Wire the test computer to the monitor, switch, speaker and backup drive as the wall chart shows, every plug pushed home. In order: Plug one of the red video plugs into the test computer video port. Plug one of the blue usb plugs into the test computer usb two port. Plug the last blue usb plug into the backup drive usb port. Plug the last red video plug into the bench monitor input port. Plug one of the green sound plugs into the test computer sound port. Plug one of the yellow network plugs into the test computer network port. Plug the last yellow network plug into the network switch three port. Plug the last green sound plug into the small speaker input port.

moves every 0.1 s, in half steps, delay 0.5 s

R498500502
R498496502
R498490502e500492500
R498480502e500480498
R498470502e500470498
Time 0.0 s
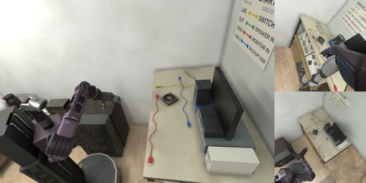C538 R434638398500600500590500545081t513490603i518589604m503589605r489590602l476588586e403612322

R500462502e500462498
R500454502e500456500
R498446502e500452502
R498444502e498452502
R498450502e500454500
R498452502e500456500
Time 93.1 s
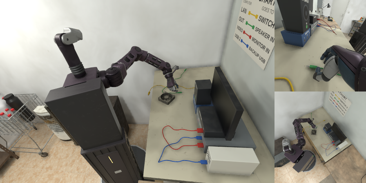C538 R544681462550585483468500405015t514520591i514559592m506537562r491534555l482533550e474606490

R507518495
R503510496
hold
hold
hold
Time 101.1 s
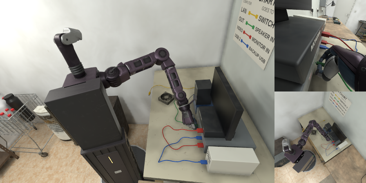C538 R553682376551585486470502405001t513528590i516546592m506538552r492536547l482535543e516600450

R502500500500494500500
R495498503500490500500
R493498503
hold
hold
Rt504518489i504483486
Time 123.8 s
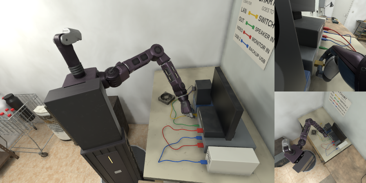C538 R556681395551584484468501405004t511527590i515549594m505538553r492536547l481535543e510598460

R496500501
R496500501
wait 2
Rt503512494i503483490
Rt499500500i500499500
Rt500498500i500502500
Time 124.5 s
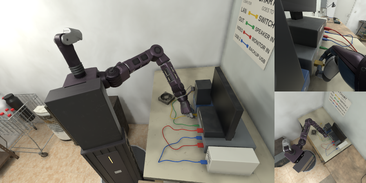C538 R555681395553584485472501404004t512527591i515549594m505538553r492536547l481535542e508599463

Rt500496500i500505500
Rt500491499i499512498m500499502r500500501l500500501
Rt500490500i498514497m500499505r500498503l501498504
Rt501496500i499508498m500498506r500498505l501499503
Ri499501499m500499506r500499503l501499505
Rt501502500m500500504r500500502
Ri500498500m500501503r500500502l500499503
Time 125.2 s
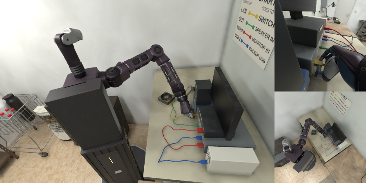C538 R555681395553584486472501404009t513523591i515552594m505538553r492536547l481535542e508599463

R491488502l500499502
R483470505r500500502l500500501
R473458515500498500500r500500502l501500501
R466456530500494500500
R465468554498486498500r500500502
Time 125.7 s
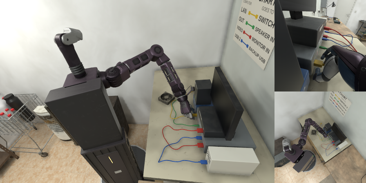C538 R555681395553584486472501404018t514518591i514561592m505536561r492534552l482533548e508599463

R468488579498478498500r500500501
R470502600499470496500
R469508608499468496500
R479510608499468496500
R500512606498466498500
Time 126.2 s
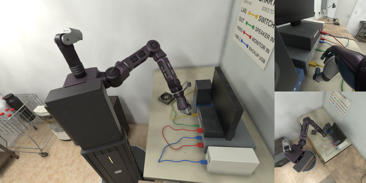C538 R550673400553584487475501403018t514518591i514560592m505537562r492534555l482533550e504593467

R527516601501466496500
R554516590501470496500
R572516581501472496500
R579516574501472496500
R580514571503472496500
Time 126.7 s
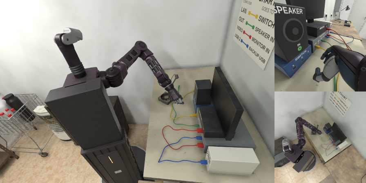C538 R544674426558582501501500400018t514518591i514560592m505537562r492534555l482533550e483597485

R577512568503474496500
R566510558500478498500
R547508540500484498500
R528504522
R513500509500496498500
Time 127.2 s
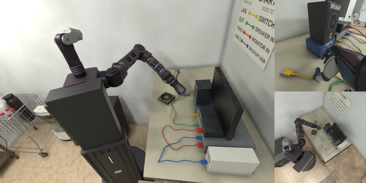C538 R561679449558580516527500404018t514518591i514560592m505537562r492534555l482533550e480603487

hold
R498498500
hold
R498500500t500501500i500499500
R506510503502502500500t501505498i501495498m500500499r500500499l500500499
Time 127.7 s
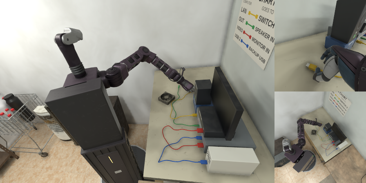C538 R574681460556579524540500408018t514518591i514560592m505537562r492534555l482533550e487606483

R513522509502504500500t500502500i500499500m500499500r500499500l499500500
R516526511t501507498i501494498m500500499r500500499l500500499
R513526509500502500500t500499501i500501501m500500501r500500501l500500501
R509522506t500503499i501495499m500500499r500501499l501500499
R506518503t500497501i500502501m500500501r500500501l500500501
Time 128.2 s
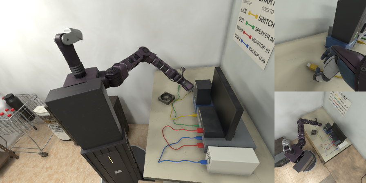C538 R574682461556579525540500408016t514519590i514559591m505537562r492534555l482533550e488607483

R504510501
Ri499503501
hold
hold
R500504500t500505500i500495500
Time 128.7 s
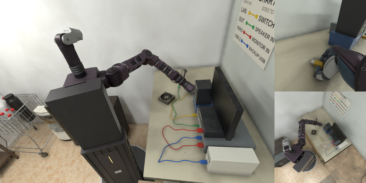C538 R578688463557579524538500408010t514523590i515555591m505537562r492534555l482533549e492612480

R500506500
Ri500495500
R500508500i500495500
Rt500501500i500495500
Rt500497500i501495500
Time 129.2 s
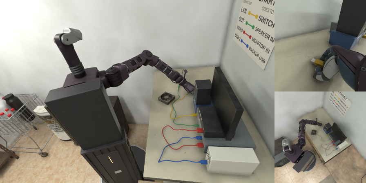C538 R578689463556579524538500408014t514521590i514557592m506537562r492534555l482532550e492612479

R500506500t500502499i501495498r500500499l500501500
Rt501509496i502491495m500500498r500500498l500501498
Rt501514494i502489492m500500497r500500497
Ri502489493l500500498
Rm500500497r500500498l500500498
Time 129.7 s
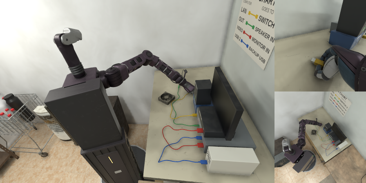C538 R578689463556580523538500408005t514525591i515550592m506537562r492533555l482532550e492613479

R500494502r500500498
R499476504m500500497r500500498l500500498
R500460502
R496454499t501509496i497491495m500500497r500500498l500501498
R496464497t501506498i497494497r500500498
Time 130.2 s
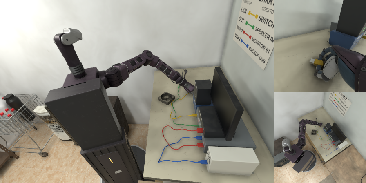C538 R578689462556580523538500408004t514526590i520548592m506537559r492533553l483533547e493612479

Rm500500498r500500498l500501498
Rm500501498r500501498
Rl500501499
hold
R493496497
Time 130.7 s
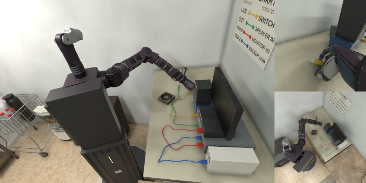C538 R578682463557579524539500408004t514526590i516549592m506537555r492533550l482534545e492607480

R474490489500504500500
R451482480500508500500r500501499
R424472469500510500500
R408466460500512498500t501507497i501493496
R397464456500514500500t501508497i501492496r499501500
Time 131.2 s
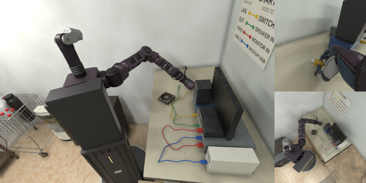C538 R578681463557579524539500408005t514526591i516549592m506538553r492534548l482535543e491605480

R395464453500516500500t501509496i501491495
R398466450500518500500t501511495i501490494
R405470443498520502500t502512494i502489493
R427484425497530507500t502513494i503487493
R457504406496540511500
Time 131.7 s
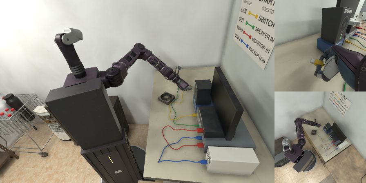C538 R562675456559578520531501405005t514526591i516549592m506538553r492535547l482535543e480601487

R492522395497548514500
R515532393499550516500t501511495i502489494
R526536399499546516500t501510495i502490494
R529536414499540514500t501506497i502494496r500501499
R532534439500526508500e587508431
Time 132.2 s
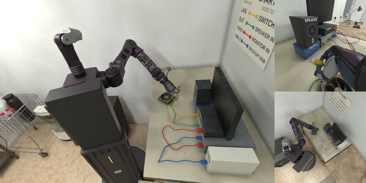C538 R539668441559580507512500401005t514526591i515549592m506538553r491536547l482535543e467593492

R537532464501514504500t501507497i501493496
R538528485
R534524494
R521514498
hold
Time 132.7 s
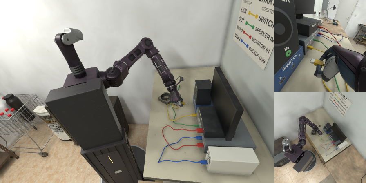C538 R544677416547587485473498404005t514526591i516549592m506538553r491536547l482535543e494590477

hold
hold
hold
R502500500499500496500
R506500499497498493500
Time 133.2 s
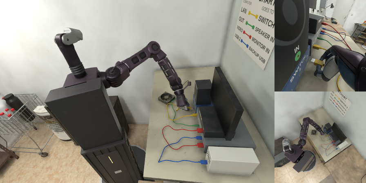C538 R552683412545588484470498405005t515526591i515549592m506538553r491536547l482535543e504594468

R508500500495496493500
R508500500495496493500
R506500499
R504500499
R502498500
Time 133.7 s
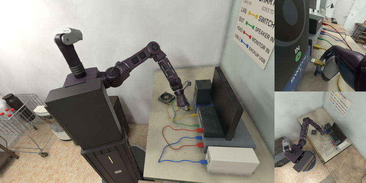C538 R552683412547587484470498405005t515526591i515549592m506538553r491536547l482535543e504595468

R502498502500498498500
R502498500500492498500
R501500496500484500500
R501498494500482500500
R502498492500482500500
